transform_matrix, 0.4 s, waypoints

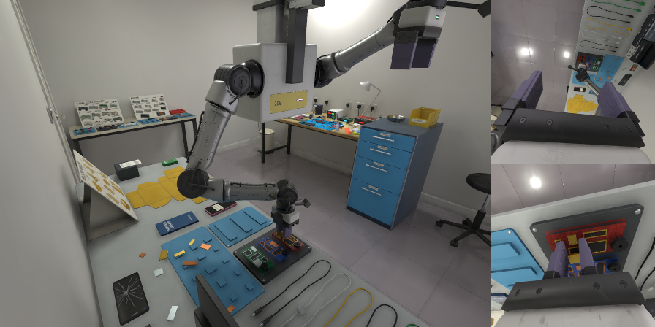R 252 -168 844, 0 0 -100, 100 2 0, 21. L 508 -52 1435, 0 0 -100, 0 -100 0, 94. Base. Camera 752 -704 1449, -74 54 -40, 59 80 -2
right matrix: -0.017 1.000 0.001 0.252 1.000 0.017 -0.002 -0.168 -0.002 0.001 -1.000 0.844; gripper: 0.021
left matrix: 1.000 0.000 -0.001 0.508 0.000 -1.000 0.000 -0.052 -0.001 0.000 -1.000 1.435; gripper: 0.094
base: 0.000 0.000 0.000

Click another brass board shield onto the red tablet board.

right matrix: 0.007 0.998 0.062 0.252 1.000 -0.006 -0.017 -0.164 -0.016 0.062 -0.998 0.838; gripper: 0.011
left matrix: 1.000 0.001 -0.001 0.508 0.001 -1.000 0.000 -0.052 -0.001 0.000 -1.000 1.435
